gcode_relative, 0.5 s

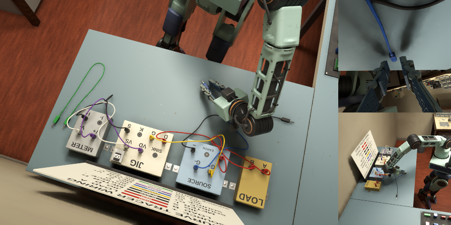R 335 223 835, -32 -70 -64, 91 -42 -1, 26. Base. Camera 729 342 1772, -23 -18 -95, -58 81 -1

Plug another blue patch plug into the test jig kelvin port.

G91 G1 X0.2 Y-0.5 Z-10.8 A-0.2 B0.0 C-0.2 S0.0
